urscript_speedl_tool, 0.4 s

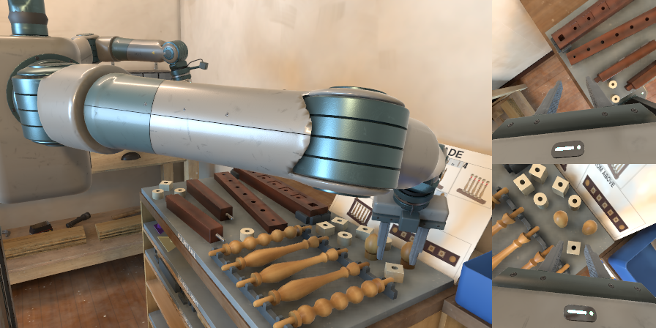R 335 422 719, 11 93 36, 96 0 -29, 54. L -169 279 1316, 26 97 2, 8 0 -100, 60. Base. Camera 497, 1 30 95, 100 -3 0

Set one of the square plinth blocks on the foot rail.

speedl(in_tool([-0.009, 0.001, 0.021, 0.00, 0.00, 0.00]), a=5) # right
rq_move(147) # right
speedl(in_tool([-0.001, -0.001, 0.000, 0.00, 0.00, 0.00]), a=5) # left
rq_move(136) # left
set_base([0.000, 0.000, 0.000])
